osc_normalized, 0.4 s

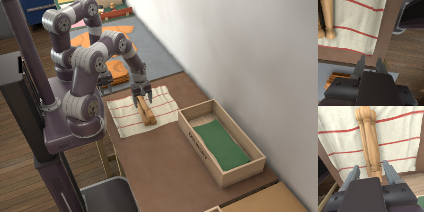R 368 97 894, 1 1 -100, 100 0 1, 70. L 212 277 886, 0 -1 -100, -100 0 0, 35. Base. Camera 67 -1070 1923, 24 71 -66, 93 -37 -6

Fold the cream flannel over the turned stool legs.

[-0.362, -0.242, 0.065, 0.008, -0.001, 0.000, -0.17, 0.000, 0.000, 0.000, 0.000, 0.000, 0.000, 0.26, 0.000, 0.000, 0.000]
